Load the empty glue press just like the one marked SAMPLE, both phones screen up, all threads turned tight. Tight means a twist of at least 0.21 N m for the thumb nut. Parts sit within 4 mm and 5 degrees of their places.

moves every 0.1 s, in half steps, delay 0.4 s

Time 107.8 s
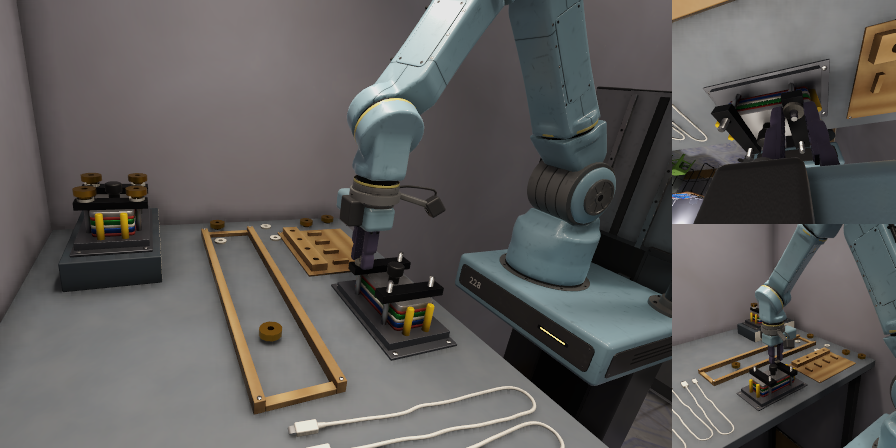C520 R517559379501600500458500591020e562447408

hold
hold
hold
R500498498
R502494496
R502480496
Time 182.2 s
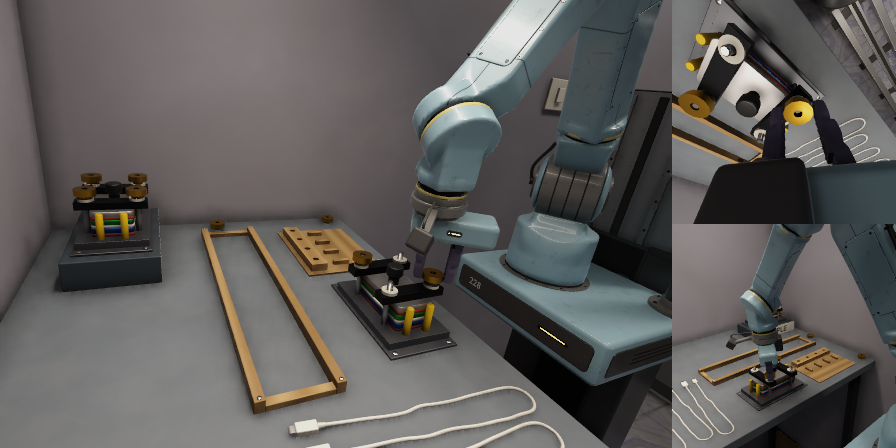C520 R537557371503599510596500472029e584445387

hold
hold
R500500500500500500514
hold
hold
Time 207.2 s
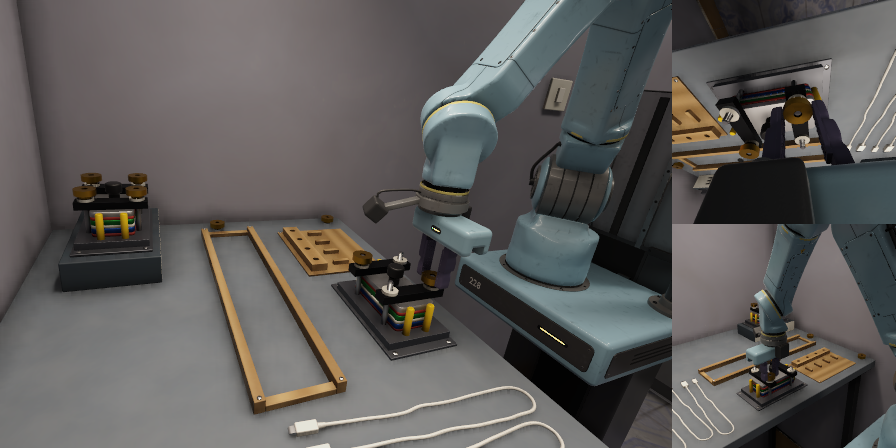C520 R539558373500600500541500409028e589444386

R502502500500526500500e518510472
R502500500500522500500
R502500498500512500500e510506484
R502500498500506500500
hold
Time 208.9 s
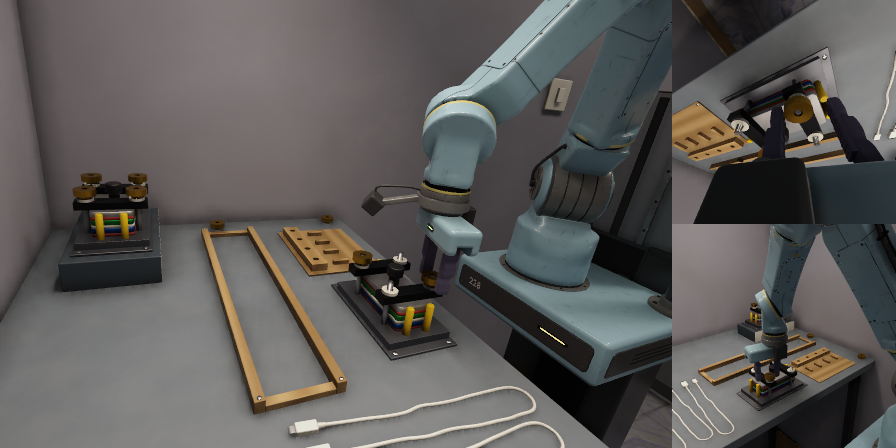C520 R539558373500600500519500402043e593446379

R452470532500474498500e478498510
R426486547500462498500
R418500553502456498500
R416508553502452498500
R414510555502452498500
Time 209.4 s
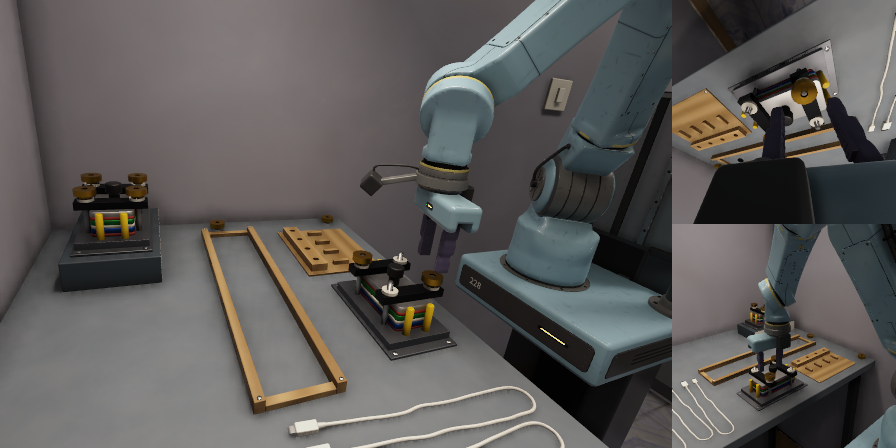C520 R536551376500600500525500403043e597445380

R414510557502454498500
R414512557502452498500
R414514555502454498500
R416516555502454498500
R414518555502452498500
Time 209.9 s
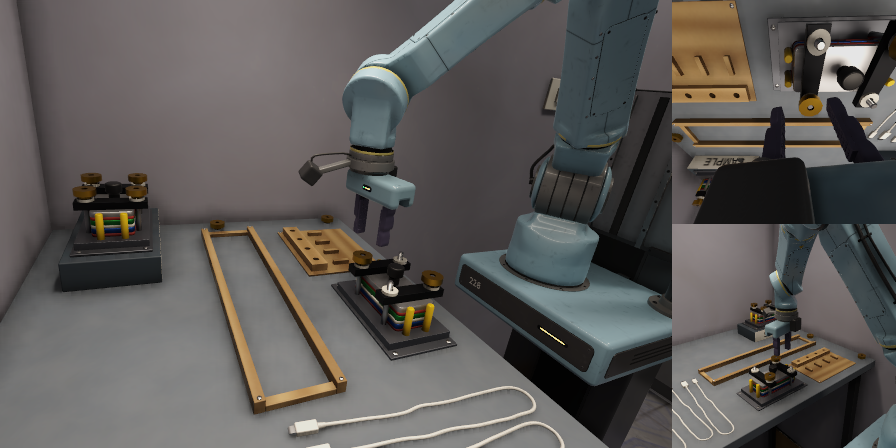C520 R513551391502600502563500423043e578448385

R414518555502454498500
R414518557502454500500
R416518555502454500500
R416518555502454500497
R414520555502454500500
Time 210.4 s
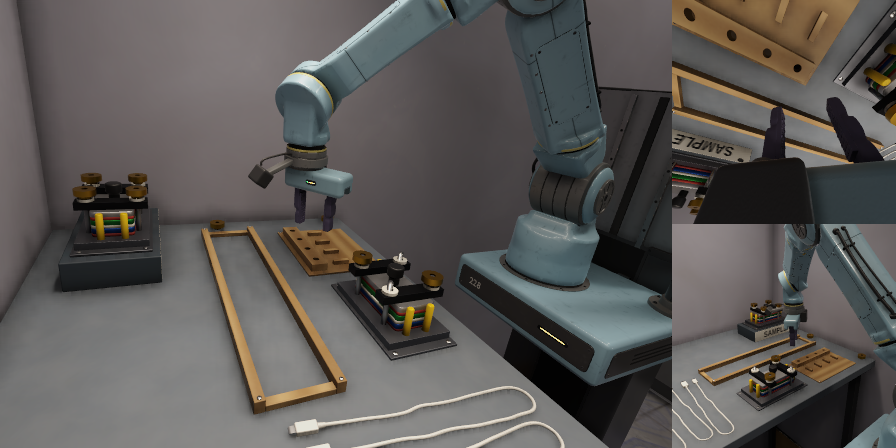C520 R489555406503600505591500458043e556457392

R416518553502454502500
R416518553502454502500
R412518555504452502500
R414520555504454500500
R428522545502460500500
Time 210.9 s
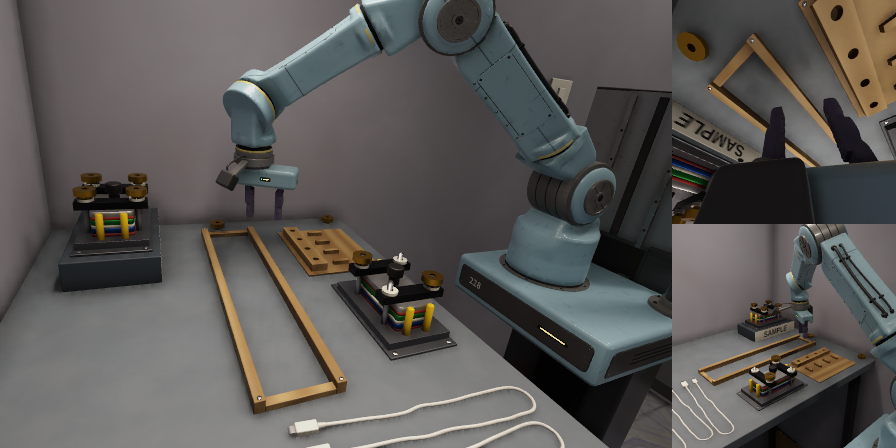C520 R465561422500600508600499501040e537470405

R448526532500472502500
R470520518500484502500
R488510506
hold
hold
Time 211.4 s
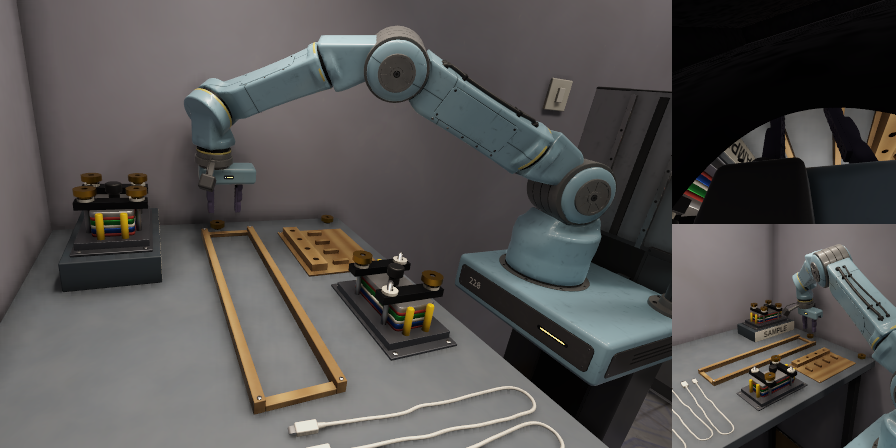C520 R442567436496600509590499543040e521492421

hold
hold
R500514500500498500500
R500528500500496500500
R498532500
R500526502
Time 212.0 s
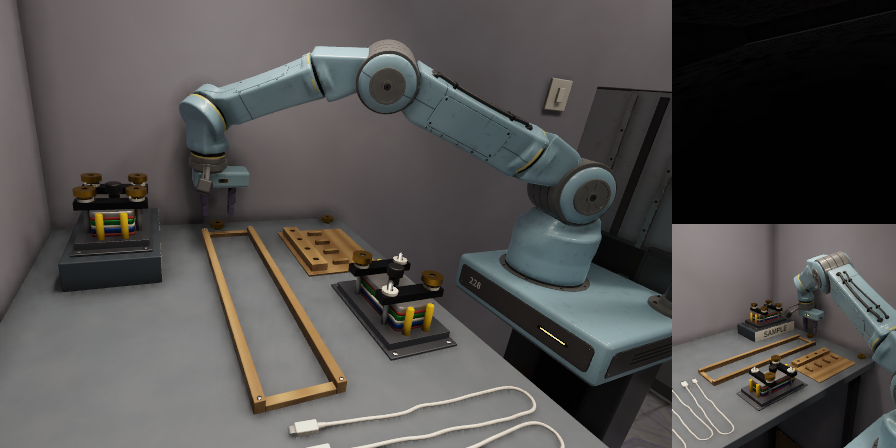C520 R441568437496600509589500545040e520494422

R504516504
R508506504
R506498504
hold
hold
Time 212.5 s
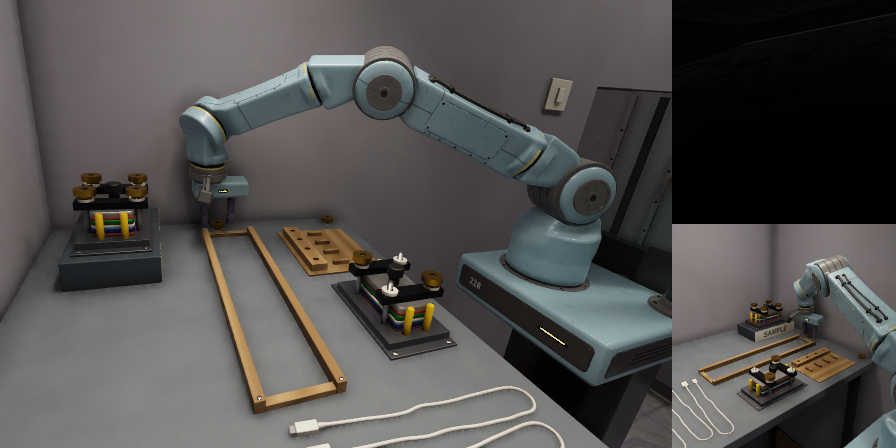C520 R440574437495600509588500547040e519496422

R500500500500500500479
hold
hold
hold
hold
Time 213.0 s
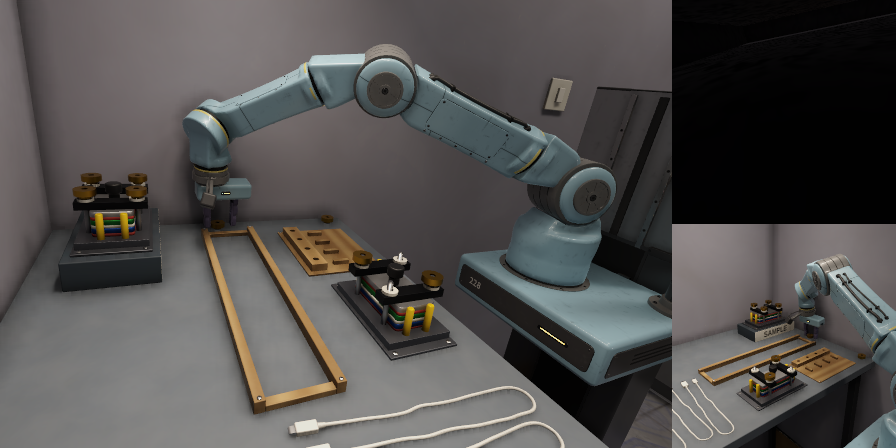C520 R441575438495600509588500547040e519495422

hold
R500488500
R504476496500494500500
R524466482500464500500
R546464466500432500500
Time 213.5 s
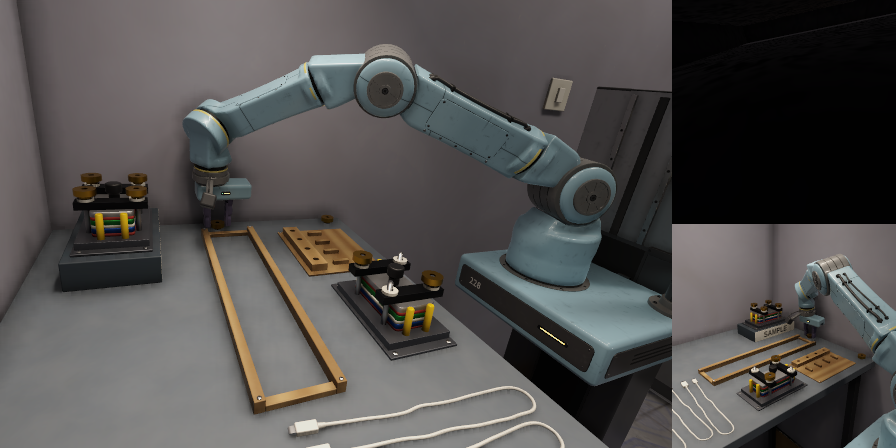C520 R441575438495599509588500547029e519495422

R560468458500412500500
R564478456500400500500
R564484460500396498500
R564484462500398498500
R564484462498396500500
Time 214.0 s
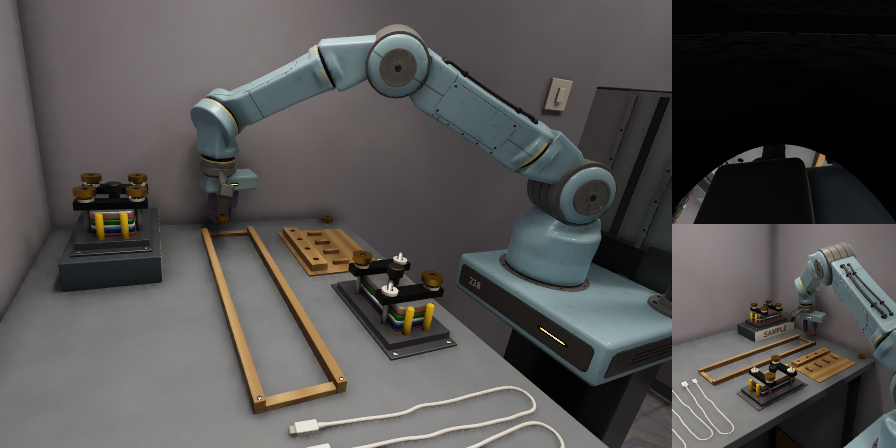C520 R447568434493599507573500568029e524485422

R564484462498394500500
R564484464500396498500
R562484466500398498500
R564484466500396500500
R566484467498394500500
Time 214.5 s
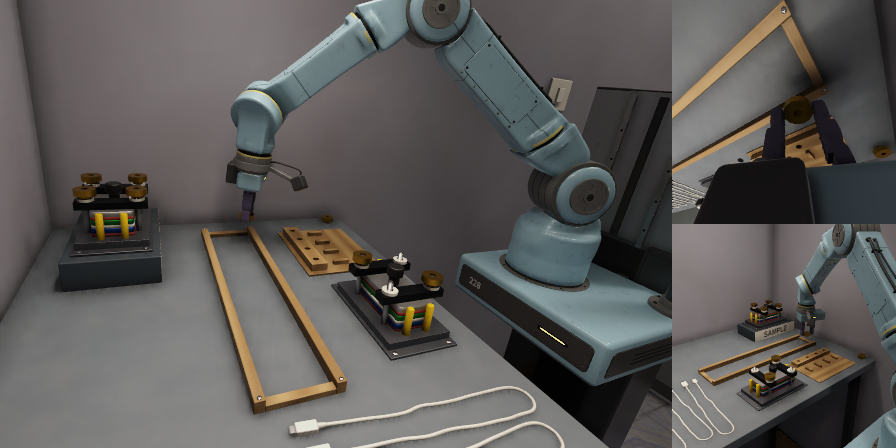C520 R464563424490599498484500599029e537466429

R566484465498394500500
R564484466500398500500
R564484466500398498500
R564484468500396498500
R564484468500396498500
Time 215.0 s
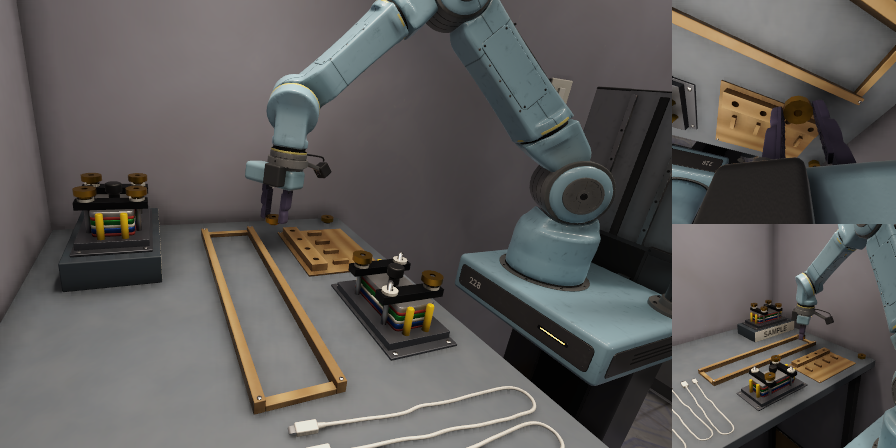C520 R482559414496599491408500540029e545458438

R562486468498398498500
R564486468498396498500
R564484470500396500500e516490510
R562484468500398500500e516490506
R562484468498396498500
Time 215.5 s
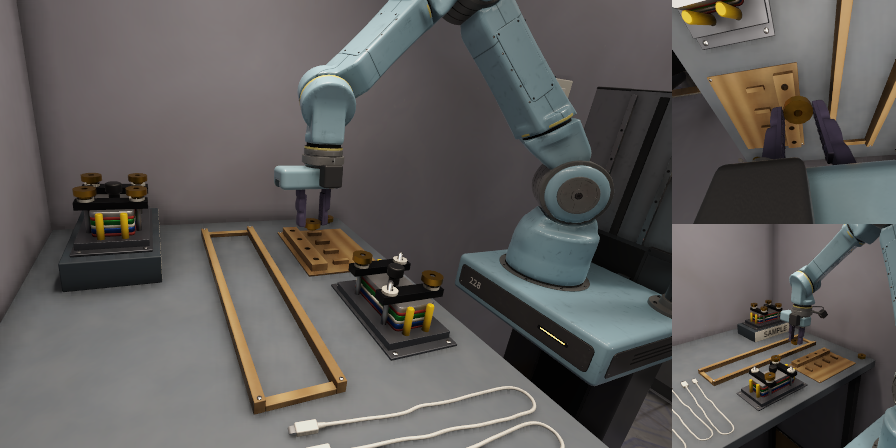C520 R502554404506600493422500437029e553452443

R562484468500396498500
R558488472500402498500
R548502476500420498500e498500502
R534514482500444500500e480514512
R518514490500470500500e480516512
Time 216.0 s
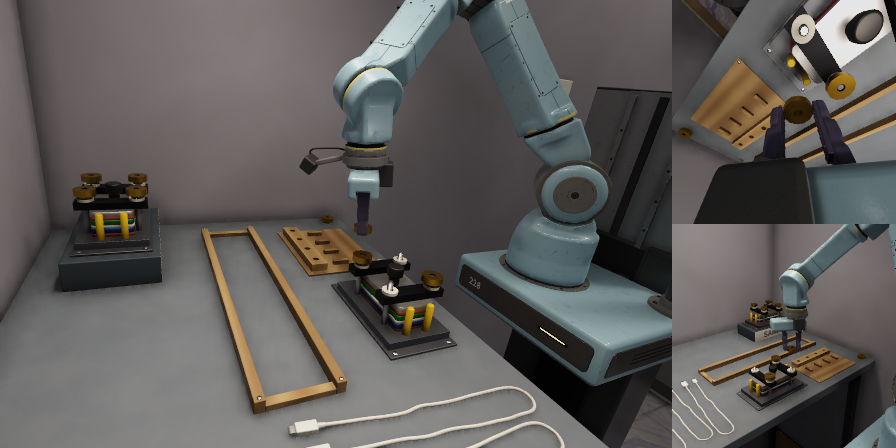C520 R518550397510599500502500400029e557450444

Re492508506
R500500500498500498500
hold
R500500500500500500500
hold
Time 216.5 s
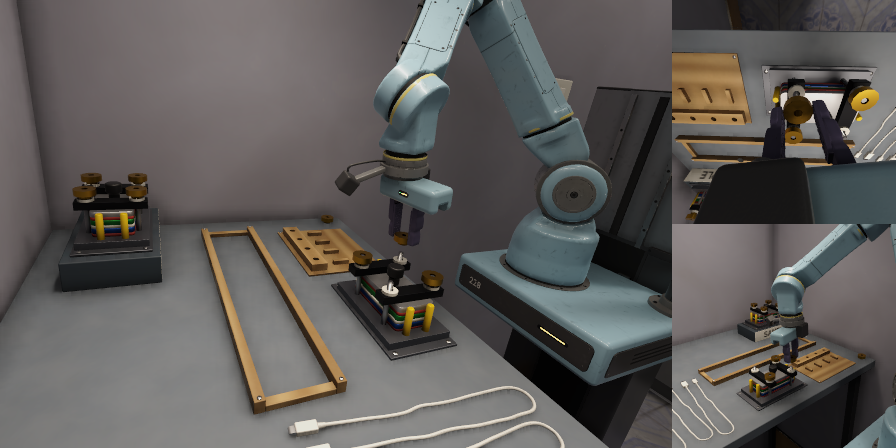C520 R529551391507599507562501422029e556450445

hold
hold
R498508500
R498518498
R498520498
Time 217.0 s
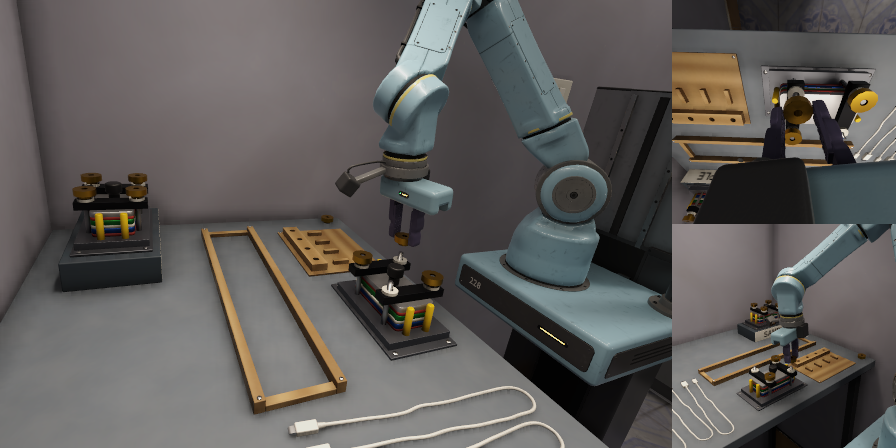C520 R529551391508599507562500422029e555451446

R500516500
R502512500
R500510500
R500506500
hold
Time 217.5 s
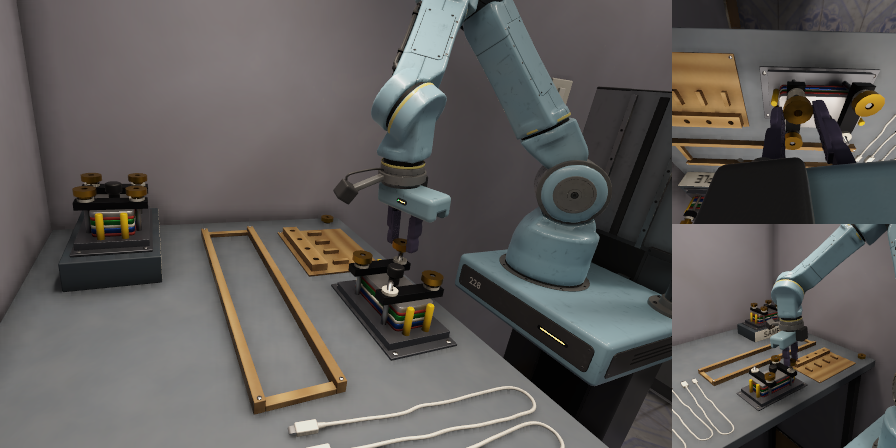C520 R529554391508599507562500422029e553452445

hold
R506500502500550500500
R512500504500600500500
R514500502500618500500
R514500500500614500500
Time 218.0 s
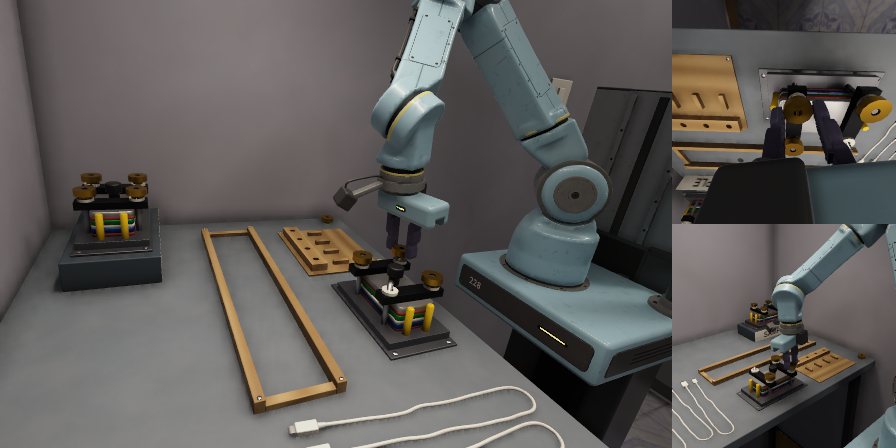C520 R529556391508599507562500422029e552453445

R514500496500614500500
R514500494500612500500
R512500490502610500500
R510500488502614500500
R506500486500610500500
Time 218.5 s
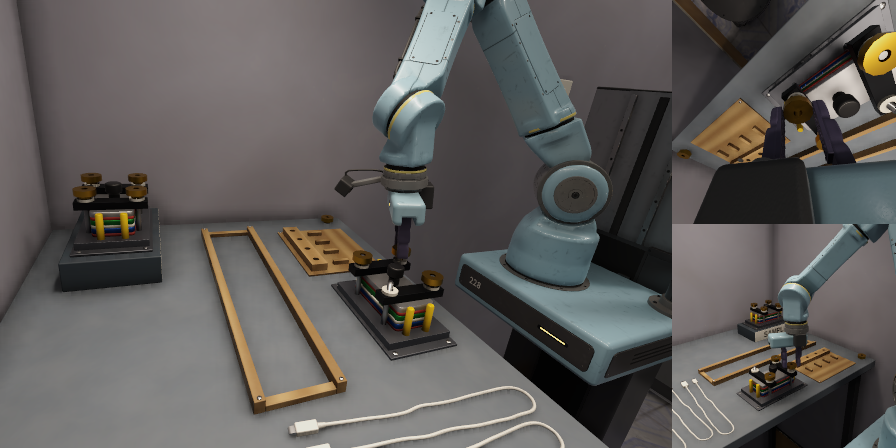C520 R532556392510599498485500401029e558449442

R504500486500608500500
R502500486500602500500
R498500486500600498500
R496500488500598498500
R494500488500598500500
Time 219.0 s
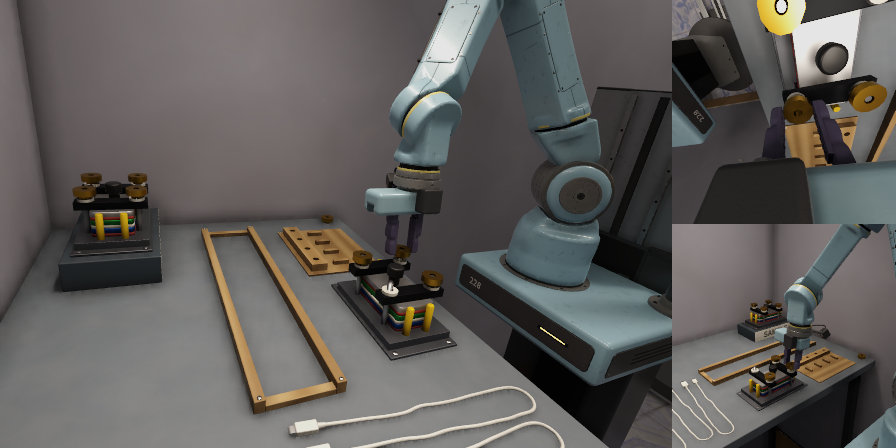C520 R535557390503599490406500465029e567442433

R492500490500596500500
R490500492500596500500
R488500494500596500500
R488500496500600500500
R486500498500604500500
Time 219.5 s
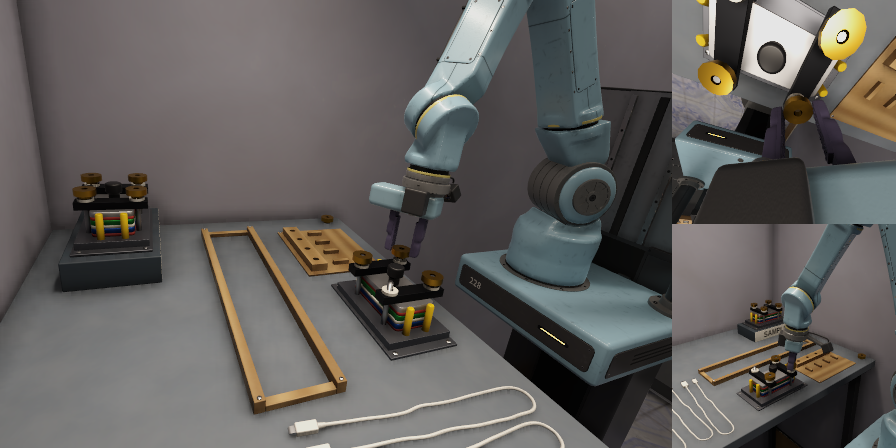C520 R535557386494599491418500557029e574439421

R486500500500606500500
R486500504500612500500
R486500506500614500500e500510466
R488500510500616500500e498510468
R490500512500616500500e498510468
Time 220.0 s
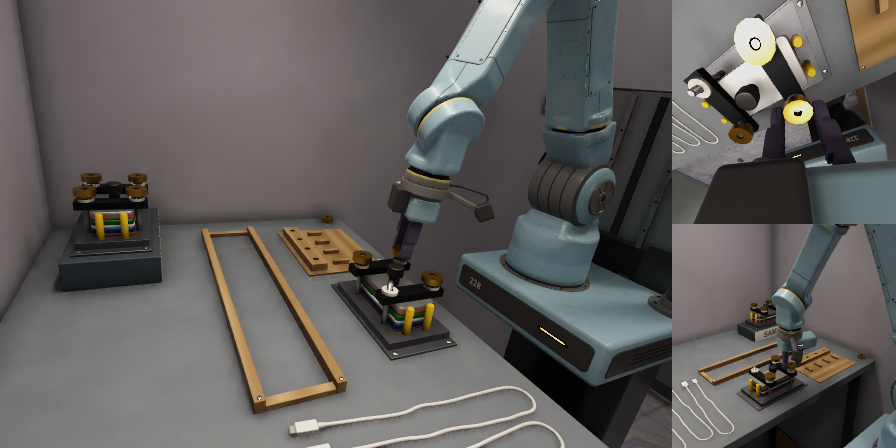C520 R532557385489599500498500600029e578439409

R494500514500616500500e498510470
R496500514500616500500e498510472
R500500514500616500500e500510474
R504500514500618500500e500510476
R508500512502618500500e502508478
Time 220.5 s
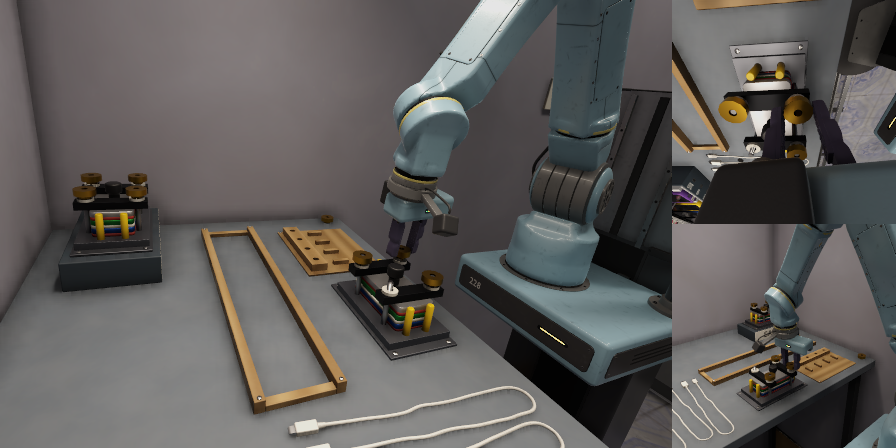C520 R528557386495599509588500547029e579442399

R510500510502616500500
R512500508500616500500
R512500506500600502500
R508500502500556500500
R502500500500518500500
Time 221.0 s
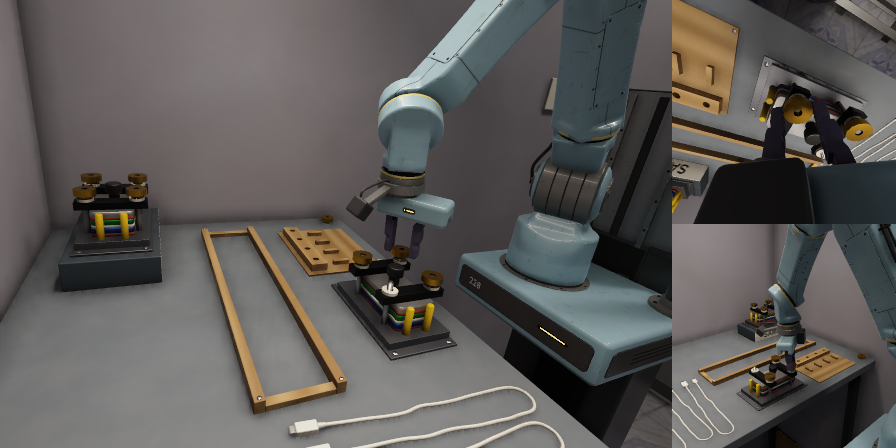C520 R529557390506599508581500441029e579445392

hold
hold
R500500500500500500514
hold
hold
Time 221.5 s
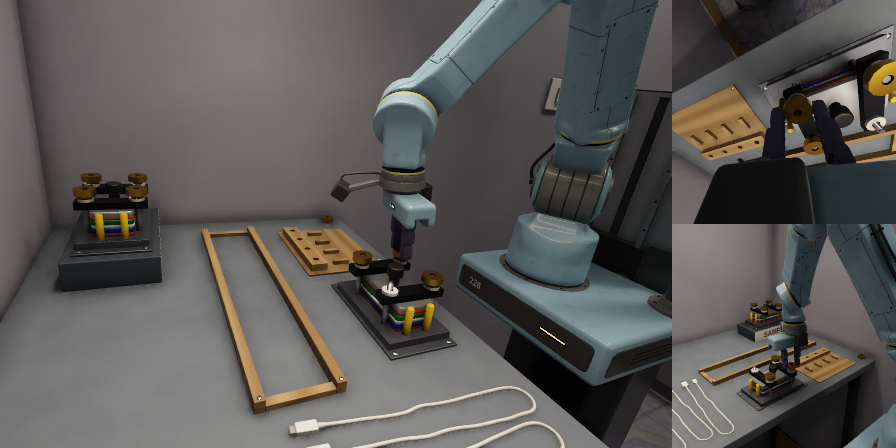C520 R531557392510599502523500403029e580446388

hold
R500500500500494500500
R496500506500478500500
R490500508500456502500
R486500502496426506500
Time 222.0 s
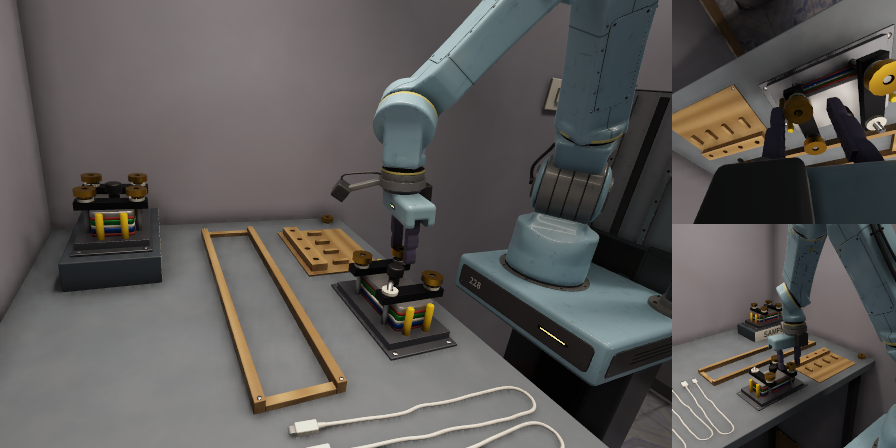C520 R531557392510599502523500403043e580446388

R484502492494400508500
R486502486490390510500
R488502482490392506500
R494500484494392502500
R496500480498390500500
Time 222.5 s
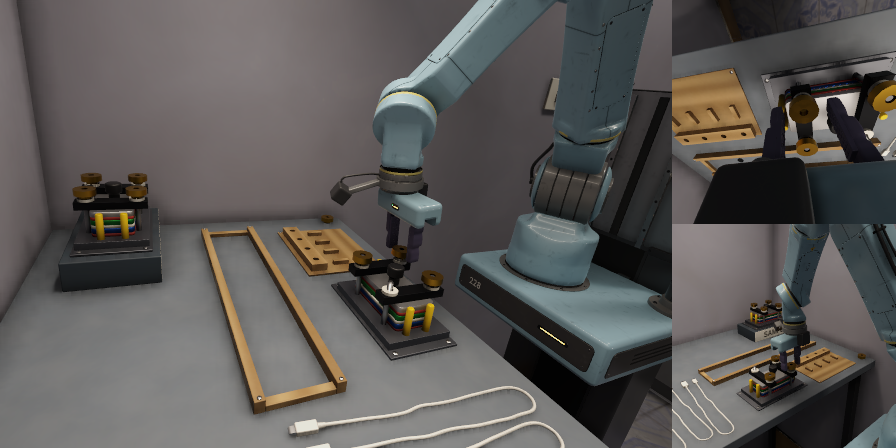C520 R529557392507600504554500416043e579445391

R500498480498392500500
R504500482500392500500
R510500484500392500500
R512500484500392500500
R514500488500390500500
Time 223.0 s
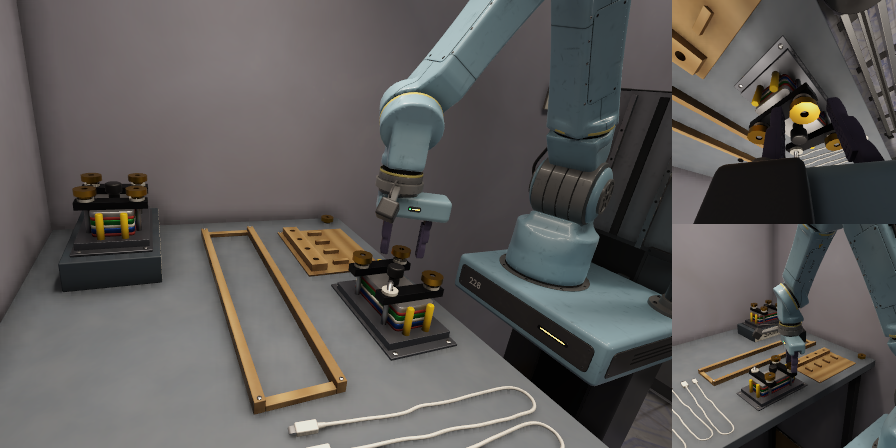C520 R526557388500600500600500505043e576443400

R518500492500392498500
R520500496500392498500
R520500500500392500500
R520500502500392500500
R518500506500392500500
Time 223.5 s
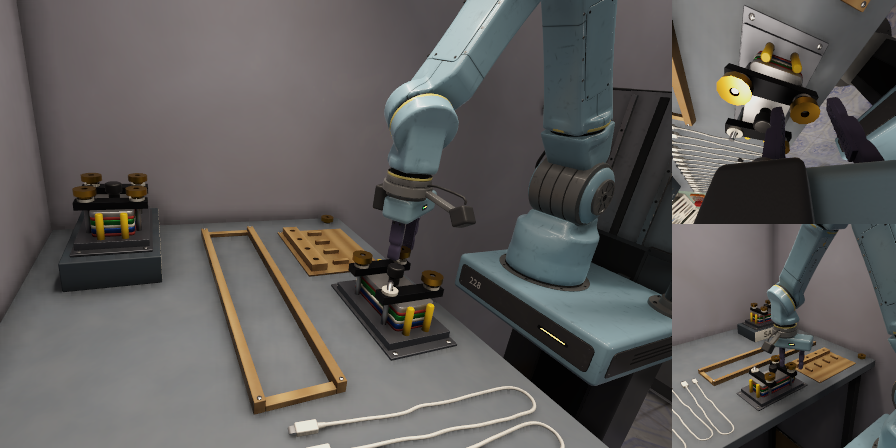C520 R529557384500600500545500589043e574442406

R516500512500390500500
R514500514500392500500
R510500516500390500500
R506500518500390500500
R504500520500390498500
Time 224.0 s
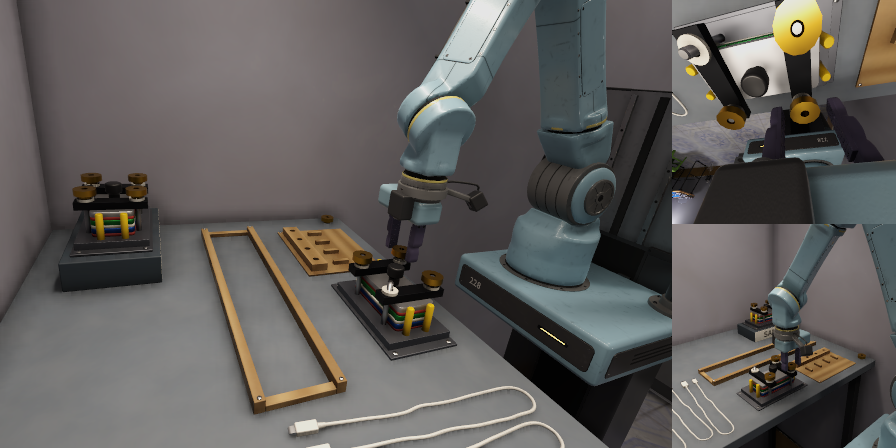C520 R534557384500600500445500584043e573440413

R500500520500392498500
R494500518498392500500e484506544
R490500516498392500500
R488500516500390500500
R486500512500390500500
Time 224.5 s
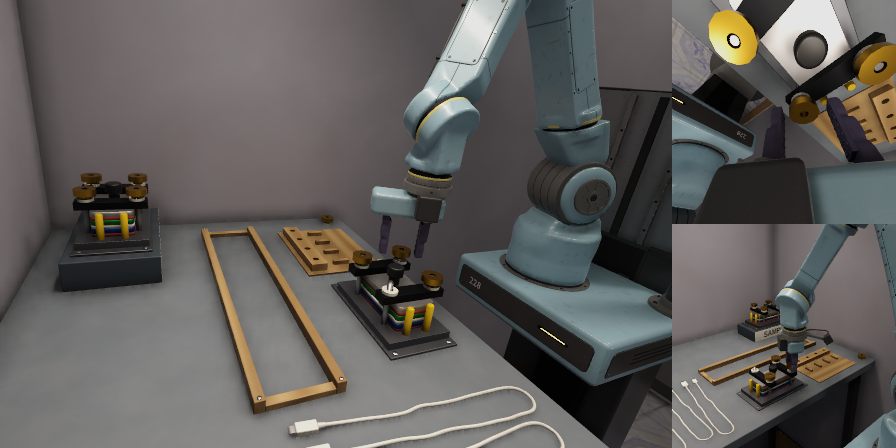C520 R537557388500600500400500495043e572440421

R482500508500390500500
R480500506500392498500
R480500502500392498500
R482500496498402500500
R492502490498434500500
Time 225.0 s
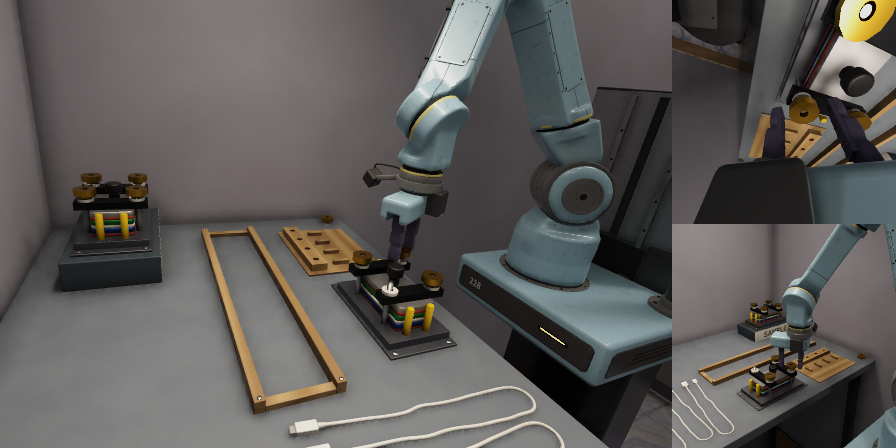C520 R534557393500600500455500411043e567442432

R500502488500466500475
R502500492
hold
hold
hold
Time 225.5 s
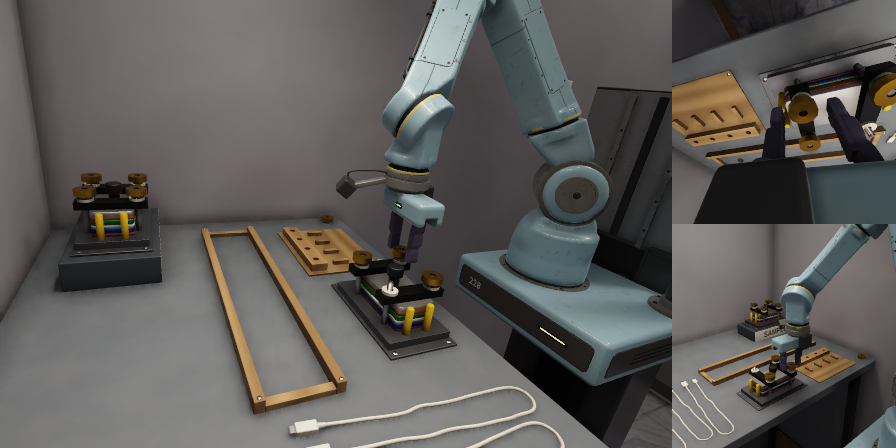C520 R529557393500600500541500409043e560447440

hold
hold
hold
R506500500500546500500
R510500502500594500500
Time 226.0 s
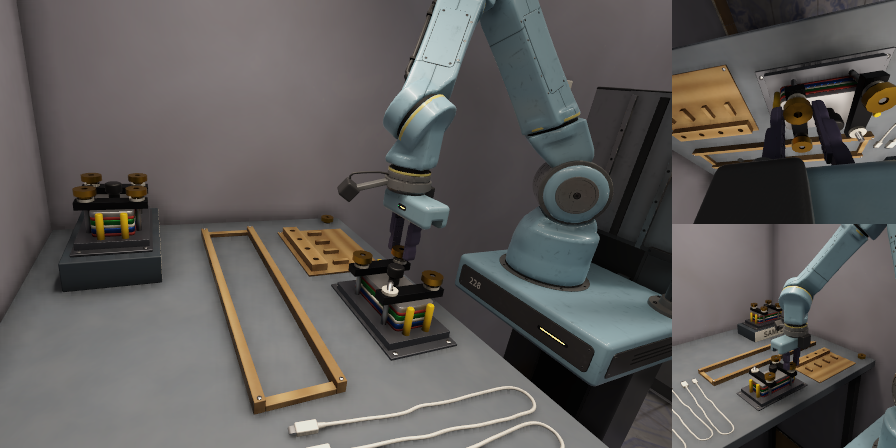C520 R530557391500600500546500411028e559447440

R514500500500610500500
R514500498500610500500
R512500496502610500500
R512500492502610500500
R510500490500610500500
R508500488500612500500
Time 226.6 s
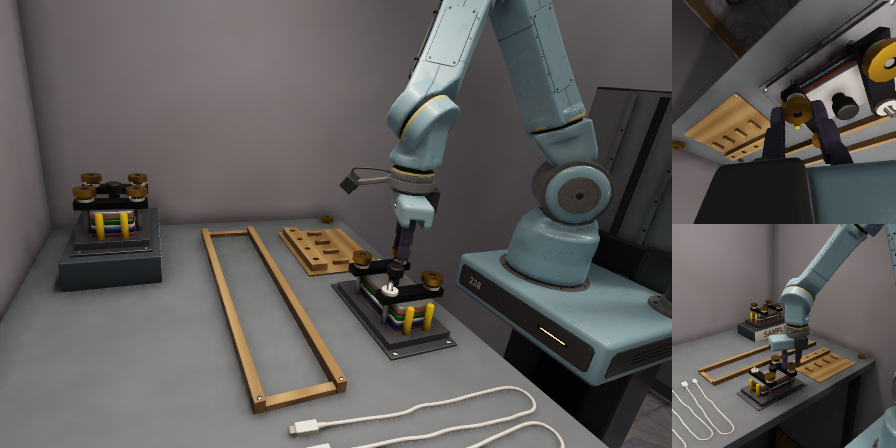C520 R532557392500600500491500400027e563444435

R504500488502610500500
R502500486500610500500
R500500486500612500500
R496500486500614500500
R492500486500616500500
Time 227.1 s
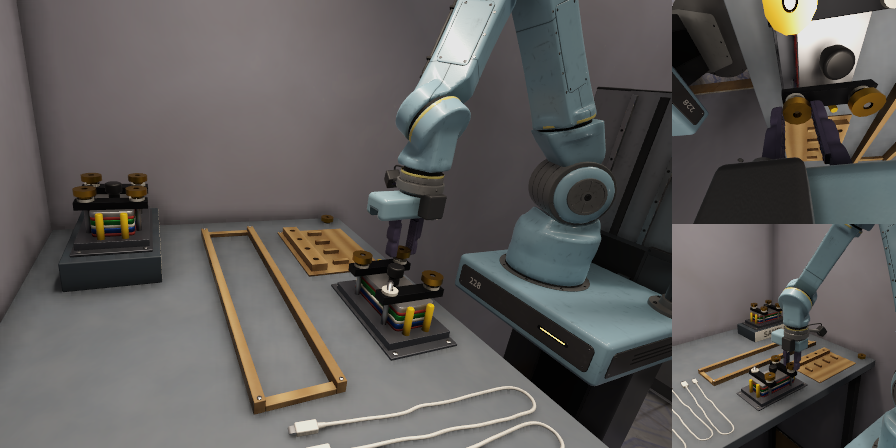C520 R534557390500600500409500459027e569441425

R490500488500616500500
R488500490500616500500
R486500494500616500500
R486500496500614500500
R484500500500616500500
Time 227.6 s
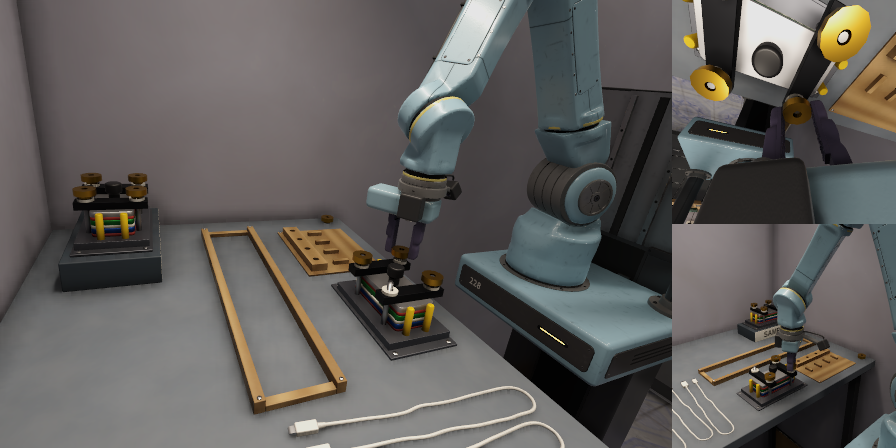C520 R534557386500600500421500561027e572440416

R484500504500616500500
R486500506500616500500
R488500508500616500500e504502480
R490500512500616500500e504502482
R492500514500616500500e508502478
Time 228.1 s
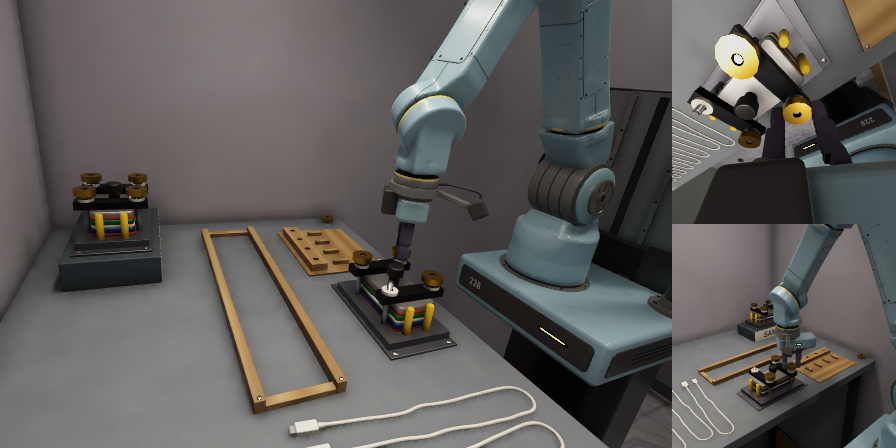C520 R531557385500600500519500598027e574441408

R496500514502618500500e510504476
R500500514502616500500e512504476
R502500514500616500500e514504474
R506500514500616500500
R508500512500616500500
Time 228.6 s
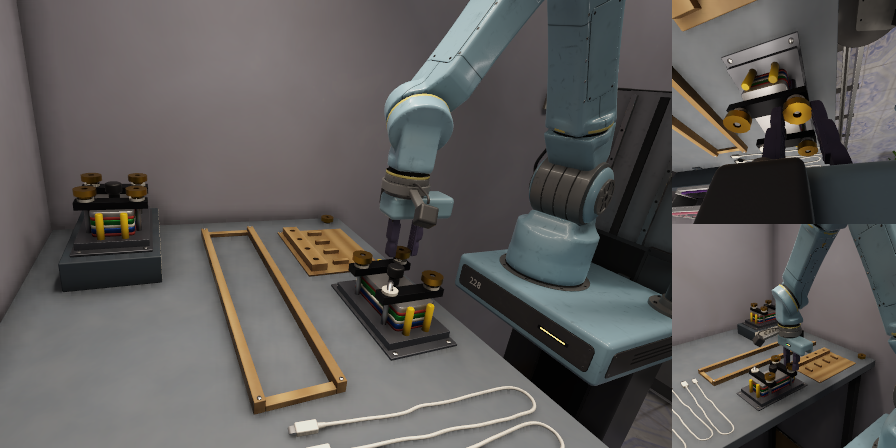C520 R528557387500600500596500526027e576442402

R512500510500614500500
R514500506502616500500
R510500504502588500500
R506500502500544500500
hold
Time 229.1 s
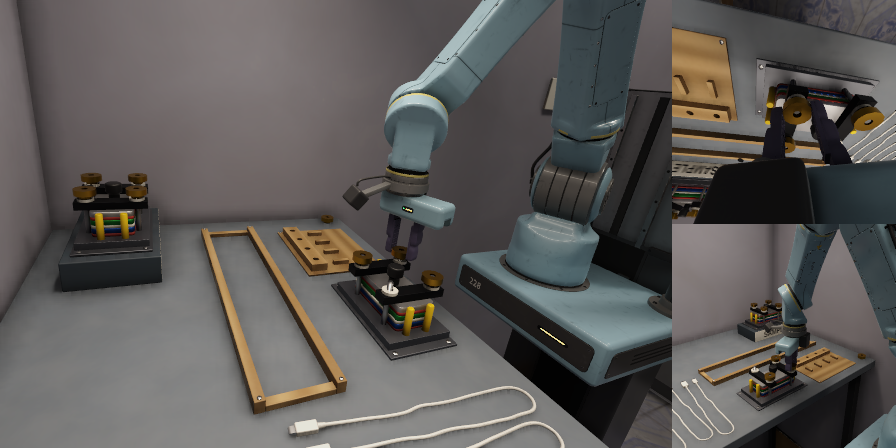C520 R529558390500600500566500425027e580443394

hold
R500500500502500500516
hold
R500500500500498500500
hold
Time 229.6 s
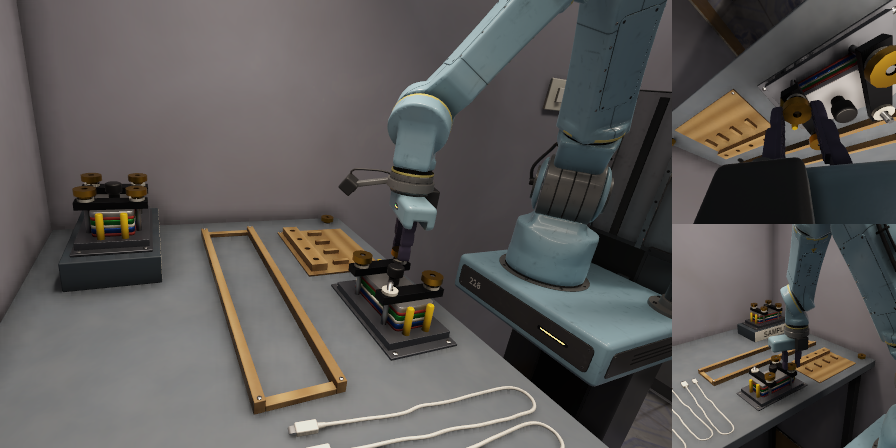C520 R531558391500600500509500400027e584444388

R500500502500496500500
R496500506500482500500
R492498510500462500500
R486498504500430500500
R484500496500402500500
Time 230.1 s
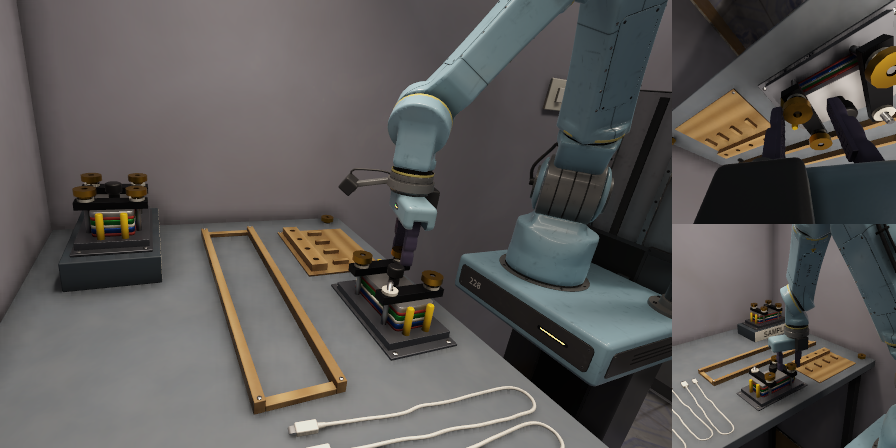C520 R531558391500600500509500400043e584444388

R482500488500388500500
R486500486500386498500
R490500482500388498500
R494500480498390500500
R498500480498388500500
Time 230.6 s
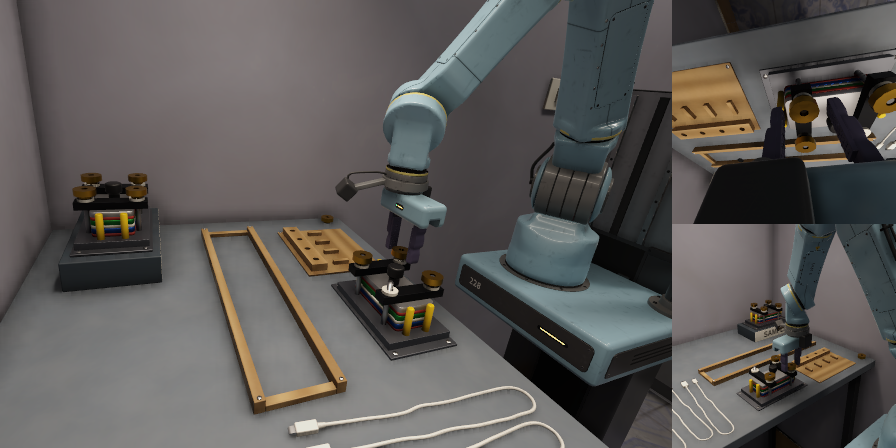C520 R529557392500600500557500418043e580443393

R502500482500388500500
R506500480500386500500
R510500482500388500500
R514500486500388500500
R518500490500386498500
